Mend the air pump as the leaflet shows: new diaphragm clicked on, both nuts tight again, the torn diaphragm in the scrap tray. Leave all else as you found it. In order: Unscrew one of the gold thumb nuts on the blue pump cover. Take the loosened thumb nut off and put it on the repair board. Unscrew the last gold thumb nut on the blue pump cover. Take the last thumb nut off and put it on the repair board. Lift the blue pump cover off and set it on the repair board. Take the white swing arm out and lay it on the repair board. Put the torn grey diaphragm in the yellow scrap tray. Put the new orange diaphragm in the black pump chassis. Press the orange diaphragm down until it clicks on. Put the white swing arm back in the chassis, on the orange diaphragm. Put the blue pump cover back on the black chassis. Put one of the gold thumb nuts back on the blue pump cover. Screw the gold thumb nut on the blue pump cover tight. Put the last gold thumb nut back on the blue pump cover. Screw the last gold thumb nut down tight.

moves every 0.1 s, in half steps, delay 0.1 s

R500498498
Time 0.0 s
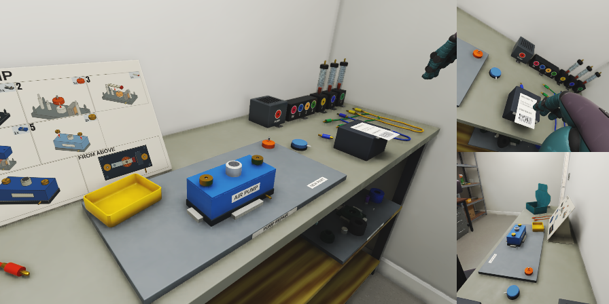C526 R622526399500600500457500590096t515488623i521606624m504606625r487607622l472604602e646401328

hold
Ri501500500r500489501l500498501
Ri502500500m501500500r500458494l502476507
Ri502500500m502500500r502437467l506446496
Rm502500500r503451448l507440468
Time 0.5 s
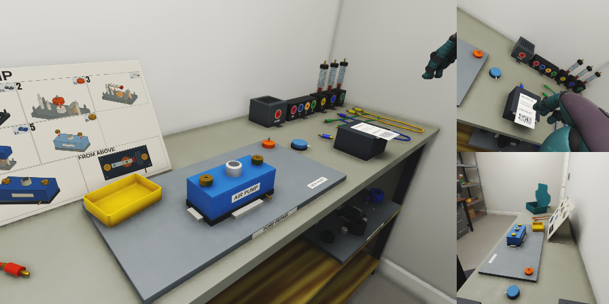C526 R622526399500600500457500590096t515488623i523605624m505606625r487575620l473588608e645400328

Rl505463455
Rl501490466
Rl500500486
Rt500501500i500499500m500499500r500501495l500501494
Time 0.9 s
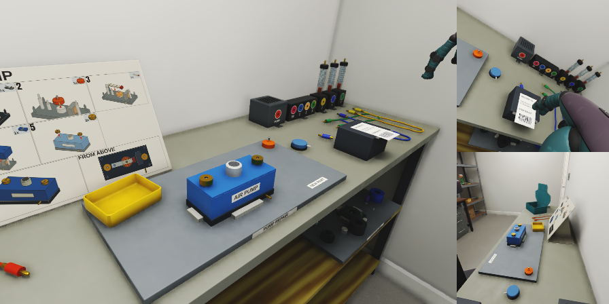C526 R622526399500600500457500590096t515488623i523606624m506606625r490540571l479538566e645400328

R490502497500504500500t500512501i500485501m500488500
R476508494500510500500r500500497
R453514488500516500500t500514501i501487500m500488500e629582468
R431516485500518500500t500512500i501489500m500488500e655620472
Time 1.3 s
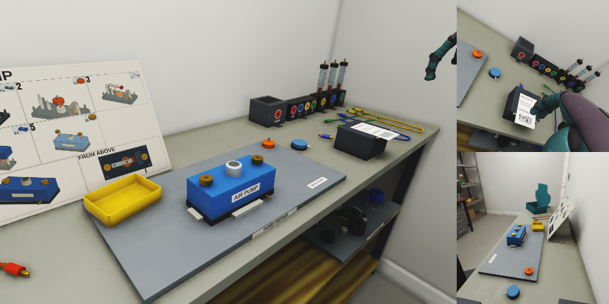C526 R621526399500600500458500591082t515497624i523593625m506597625r490540566l479539560e648402328

R415512487502522500500t500513500i500488500m500488500e637634498
R395514488504526500500t500512500i500488500m500488500e593632541
R377520485504528500500t500510500i500495500m500489500e548624586
R363526481502528500500t500503500i500496500m500495500e503616623
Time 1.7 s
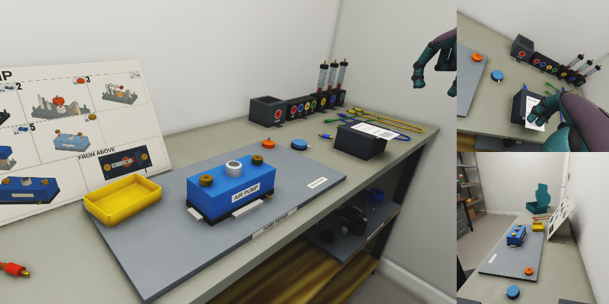C526 R606530396500600499470501596050t515514624i524577625m506580625r490540566l479539560e671425330

R359530481502530500500t500502500m500496500e463600648
R357534479502530498500e428588661
R357536477502530498500t501512498i499494499m500493498r500500498l500500498e395584662
R357538475500528498500t500504499i500497499m500498499r500500499l500500499e368580654
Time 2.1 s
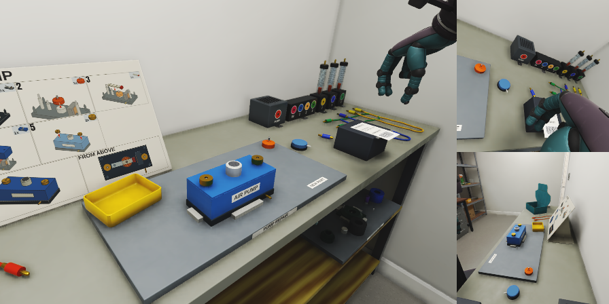C526 R586534394500600500484500599043t515517625i524575625m506575625r490540566l479539560e667437348

R357538475500530500500t500499500i500501500m500501500r500500501e351578639
R359540475500530500500r500500501l500500501e336576622
R360540473500530500500e328576601
R360542473500528500500e323576581
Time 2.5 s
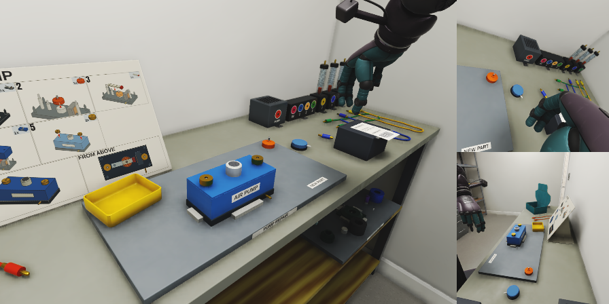C526 R563540391500600500500500600039t515520624i524573625m506574625r490540566l478539559e646450371

R362544473502528500500e321578561
R361548475502528500500e324576543
R365552476500528500500e330574525
R371558476500528500500e337572510
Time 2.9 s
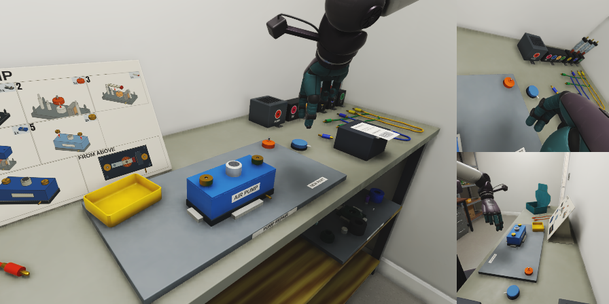C526 R541548388500600500516500599040t515519624i523574625m506574625r490540566l478539560e618462383

R385560479500528500500e352572495
R415558483500526500500e386564489
R447546490500522500500e423550488
R474530494500516500500
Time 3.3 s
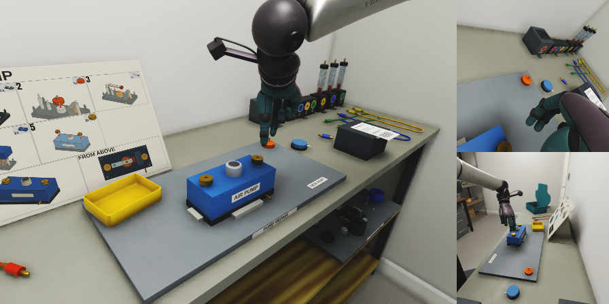C526 R521558385500600500533500594040t515519624i523574625m506574625r490540566l478539560e591475383

hold
R498504498
hold
hold
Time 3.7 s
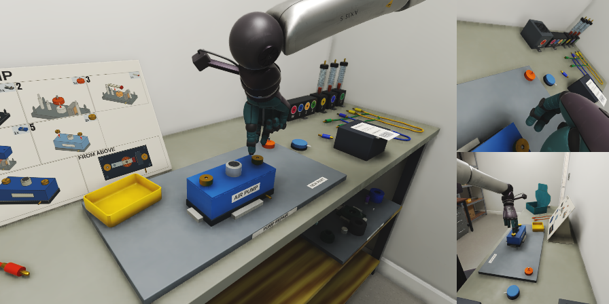C526 R518561384500600500538500592040t515519624i523574625m506574625r490540566l478539560e588477382

hold
hold
hold
R504498498
R504496498
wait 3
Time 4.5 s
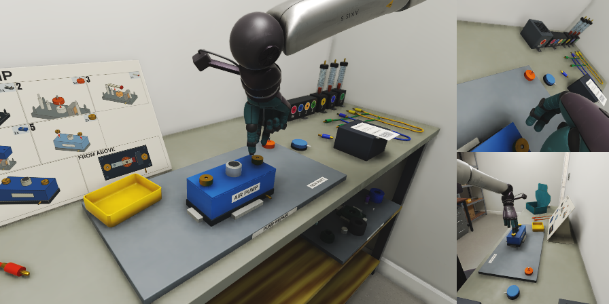C526 R518561384500600500538500592040t515519624i523574625m506574625r490540566l478539560e589477383

R506506496t500501500
R508514495t500506500i500498500m500498500r500500499l501500499
R509526493502500500500t500501500i500501500m500501500r500501500l501500500
R508532495t500506499i500497500m500497500r500500499l500500499
R504530496t500498500i500499500m500499500r500500501l500500501
